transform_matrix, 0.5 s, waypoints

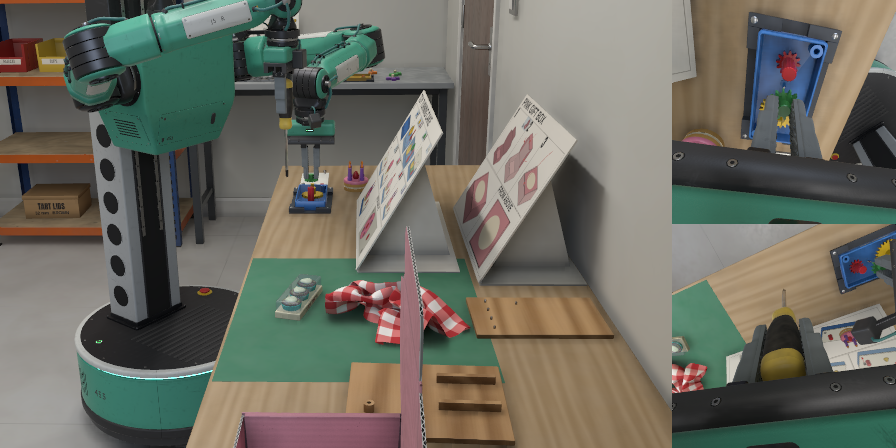R 630 -200 267, 0 -1 -100, -39 92 0, 29. L 565 -37 76, -1 0 -100, -82 -58 0, 12. Base. Camera 1679 -1422 582, -57 75 -34, 80 60 -1
right matrix: -0.919 -0.393 -0.002 0.630 -0.393 0.919 -0.006 -0.200 0.004 -0.005 -1.000 0.267; gripper: 0.029
left matrix: 0.576 -0.818 -0.005 0.565 -0.818 -0.576 0.004 -0.037 -0.006 0.002 -1.000 0.076; gripper: 0.012
base: 0.000 0.000 0.000

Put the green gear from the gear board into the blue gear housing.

right matrix: -0.919 -0.393 -0.002 0.629 -0.393 0.919 -0.006 -0.200 0.004 -0.005 -1.000 0.267; gripper: 0.001
left matrix: 0.583 -0.812 -0.004 0.564 -0.812 -0.583 0.002 -0.036 -0.004 0.002 -1.000 0.056; gripper: 0.000
